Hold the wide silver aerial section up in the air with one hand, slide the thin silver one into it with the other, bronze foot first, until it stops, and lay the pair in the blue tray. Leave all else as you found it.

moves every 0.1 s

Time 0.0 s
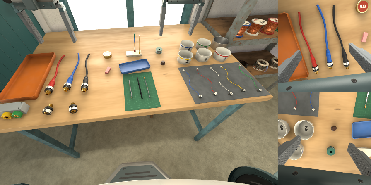C552 R542578398500600500400500493128e601523337 L412577379500600500600500507128e368521307

R500499499 L501499499500500500488
L508500496500502500500
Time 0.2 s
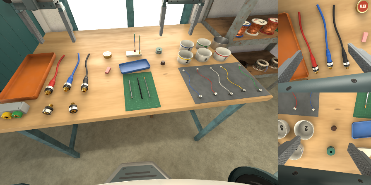C552 R542578398500600500400500493128e601523337 L412577379500600500600500507116e368521307

L519501491500505500482
L534504485500512500500
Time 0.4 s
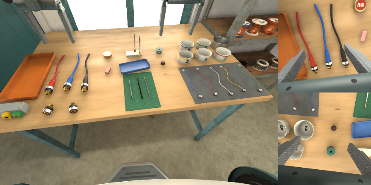C552 R542578398500600500400500493128e601523337 L414577378500600500600500505105e368521307

L548506480500518500488
L558509475500526500500e516499514
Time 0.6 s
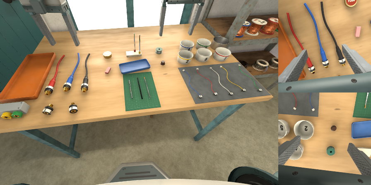C552 R542578398500600500400500493128e601523337 L423578375500600500600500493093e369521309

L564510473500533500488
R501499499 L566511472500540500500
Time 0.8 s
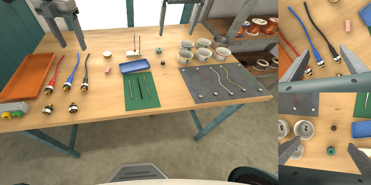C552 R542578398500600500400500493128e601523337 L431580372500600500598500480081e372520311

L565512472500546500489
L561513474500550499500
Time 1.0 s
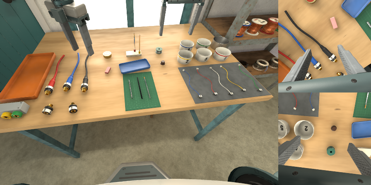C552 R542578398500600500400500493128e601523337 L441581368499600500590501457070e376521314

L557513476499552499488e526508523
L552513477499553499500e526508522
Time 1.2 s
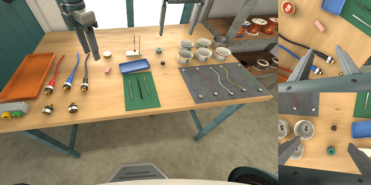C552 R542578398500600500400500493128e601523337 L453584363500600500570500428058e379522318

L547513479500553500489e527508521
L544513481500553500500e525511520
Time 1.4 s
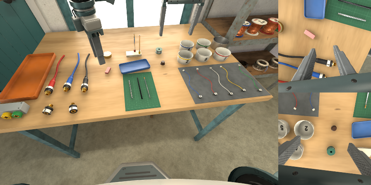C552 R542578398500600500400500493128e601523337 L460587360499600500546500411047e384523321

L540513483500552500488e525512519
L537513484500552499500
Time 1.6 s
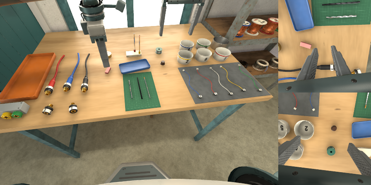C552 R542578398500600500400500493128e601523337 L467589358499600500518501402035e388524324

L535514484500553499489
L532515485500553500500
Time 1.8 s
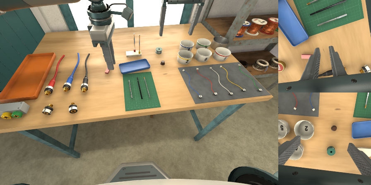C552 R542578398500600500400500493128e601523337 L472591355500600500489500401024e391527327

L530515487500553500500
L528516487500553500500e521516514
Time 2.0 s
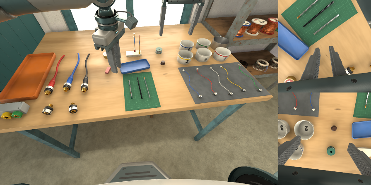C552 R542578398500600500400500493128e601523337 L477594353500600500461500408024e395529329

L527517488500553500500e520517513
L525519489500553500500e519517512
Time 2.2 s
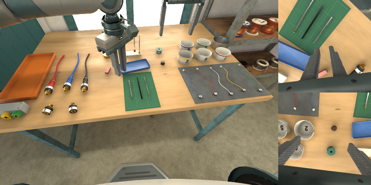C552 R542578398500600500400500493128e601523337 L480596352500600500441500419024e398532331

L523521489500553500500
L520523491500550500500
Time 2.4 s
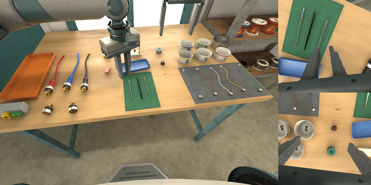C552 R542578398500600500400500493128e601523337 L485600350500600500416500445024e401534333

L517524492500545500500
L512524494500535500500
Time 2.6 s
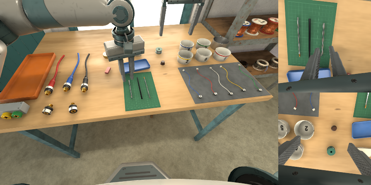C552 R542578398500600500400500493128e601523337 L488604349499600500405500468024e404538335

L507522496500523499500
L504517497500513499500
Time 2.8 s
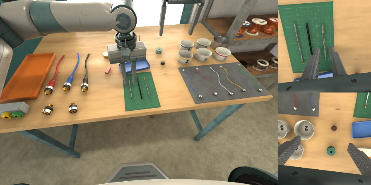C552 R542578398500600500400500493128e601523337 L489607348500600500402500478024e405541336

L501510498
hold
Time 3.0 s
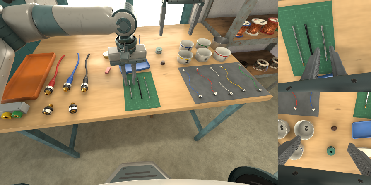C552 R542578398500600500400500493128e601523337 L489610348500600500401500483024e405543336

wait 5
L499498498
hold
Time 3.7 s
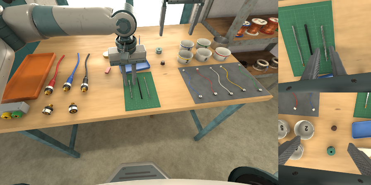C552 R542578398500600500400500493128e601523337 L489610348500600500401500483024e405543336

hold
hold
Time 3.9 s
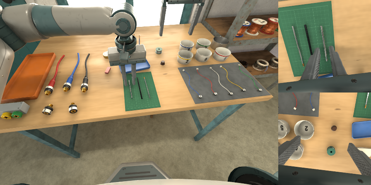C552 R542578398500600500400500493128e601523337 L489609348500600500401500483024e405543336

L500500499
L500507499
L499515498
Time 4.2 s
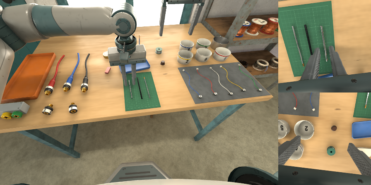C552 R542578398500600500400500493128e601523337 L489610348500600500401500483024e405543336

L499519498
L499518498
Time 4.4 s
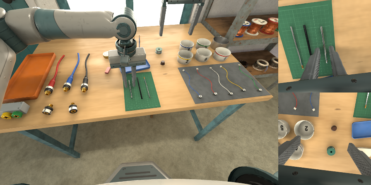C552 R542578398500600500400500493128e601523337 L489613348500600500401500483024e405545336

L499512499500500501500
L499507499e503501501
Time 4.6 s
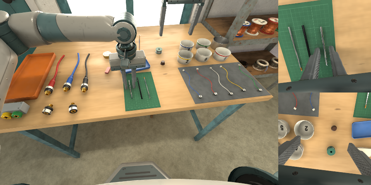C552 R542578398500600500400500493128e601523337 L489616348500600500401500483024e405547336

L500503499
L500501499500500500500
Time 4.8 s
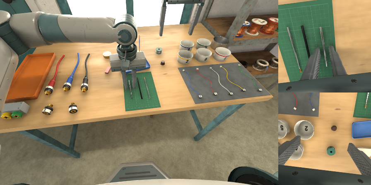C552 R542578398500600500400500493128e601523337 L489616348499600500401499483024e405547337

hold
L500500499500500499476
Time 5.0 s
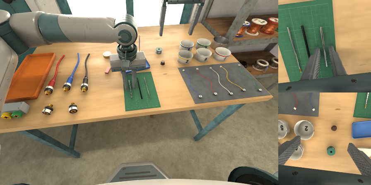C552 R542578398500600500400500493128e601523337 L489617348499600500401499483024e405546337

hold
L499500499500500500500
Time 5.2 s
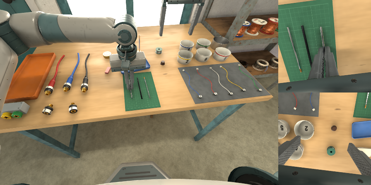C552 R542578398500600500400500493128e601523337 L489617348500600500401500483005e405547336

hold
hold
hold
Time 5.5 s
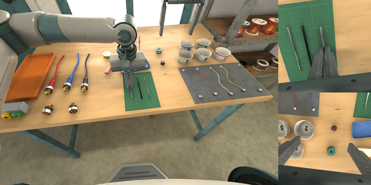C552 R542578398500600500400500493128e601523337 L489617348500600500401500483005e405547337

L497490500500496501500
L494480501500492502500
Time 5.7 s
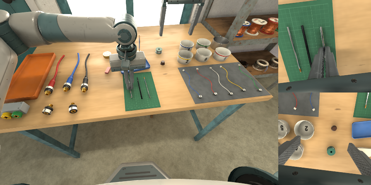C552 R542578398500600500400500493128e601523337 L488616348499600500402499481005e405546336

L490473504499482505500
L485472505497473508500
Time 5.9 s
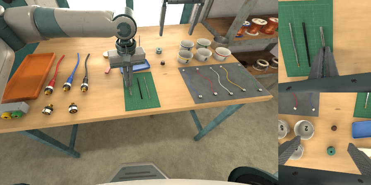C552 R542578398500600500400500493128e601523337 L487611349497600499404497472005e405543336

L482475506496466510500
R499500497500501500488 L480478506495462510500
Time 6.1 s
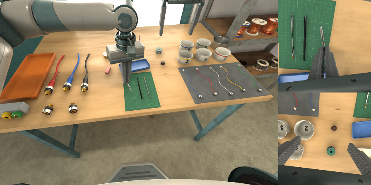C552 R542578398500600500400500493126e601523337 L484607350492600495412491454005e406540336

R493501490500504500500 L479481506494460510500e505484499
R486503480500510500489 L479483506493460509500e501487498
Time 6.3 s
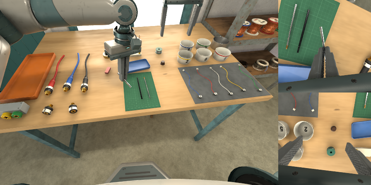C552 R541579396500600500400500496105e601523337 L481604351488599490425485436005e406538336

R478505467500519500500 L479485506491460509500e500490498
R472508458500529500489 L480486505491460508500
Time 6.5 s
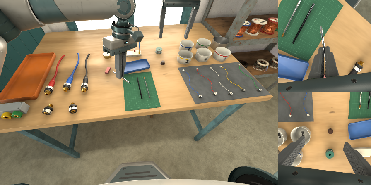C552 R538579391500600500400500506094e602522337 L477602352487597482441478422005e406535335

R469510453500538500500 L481487505490460507500
R468511453500544500488 L482488505490460505500
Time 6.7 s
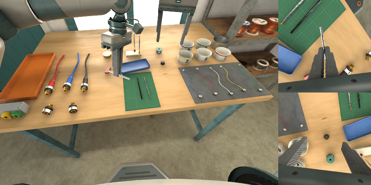C552 R533581384500600500404500527082e602521336 L475600353488596474461471413005e406534335

R470511456500548500500e496491499 L482489505489460504500
R473512460499549501489e494489499 L483490506489460502500
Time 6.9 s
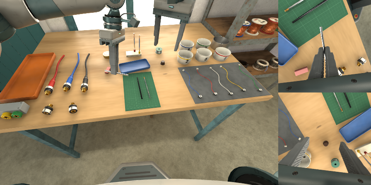C552 R528583377501600501414500551071e602520336 L472599354493594466482465408005e403535334

R476512464499550501500 L485491506488460501500
R479511467499551501488 L486491507488460500500e478506492
